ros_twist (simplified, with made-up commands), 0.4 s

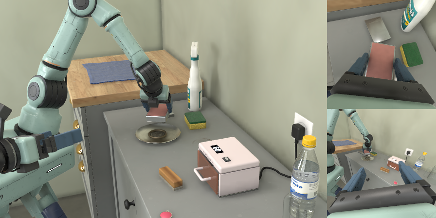R 362 -110 267, 0 99 -13, 95 4 29, 94. L 173 480 88, -27 55 -79, 90 44 0, 74. Camera 1049 -619 670, -57 73 -39, 80 60 -4

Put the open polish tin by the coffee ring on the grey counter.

right_twist: {linear: {x: 0.000, y: 0.000, z: 0.000}, angular: {x: 0.00, y: 0.00, z: 0.00}}
right_gripper: {position: 0.094}
left_twist: {linear: {x: 0.215, y: -0.088, z: -0.002}, angular: {x: 0.00, y: 0.01, z: -0.63}}
left_gripper: {position: 0.064}
